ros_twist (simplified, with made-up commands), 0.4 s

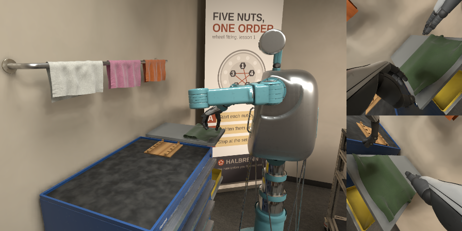R 380 -160 1036, -1 -1 -100, 95 32 -1, 30, tips 56 104 75, 27 143 97, 4 154 101. L 351 65 1045, 0 0 -100, -100 5 0, 41, tips 15 -19 124, 21 -75 126, 4 -75 126. Base. Camera -27 1288 1439, 44 -86 -24, -89 -46 -1

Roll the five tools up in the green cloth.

right_twist: {linear: {x: 0.015, y: 0.070, z: -0.049}, angular: {x: 0.07, y: -0.30, z: -0.19}}
right_gripper: {position: 0.030}
right_thumb: {thumb_x: -0.003, thumb_y: -0.001, thumb_z: 0.000}
right_index: {index_x: 0.000, index_y: 0.000, index_z: 0.000}
right_middle: {middle_x: 0.000, middle_y: 0.000, middle_z: 0.000}
left_twist: {linear: {x: 0.033, y: 0.069, z: 0.021}, angular: {x: 0.00, y: 0.00, z: -0.08}}
left_gripper: {position: 0.042}
left_thumb: {thumb_x: 0.000, thumb_y: 0.000, thumb_z: 0.000}
left_index: {index_x: 0.000, index_y: 0.000, index_z: 0.000}
left_middle: {middle_x: 0.000, middle_y: 0.000, middle_z: 0.000}
cmd_vel: {linear: {x: 0.000, y: 0.000}, angular: {z: 0.000}}
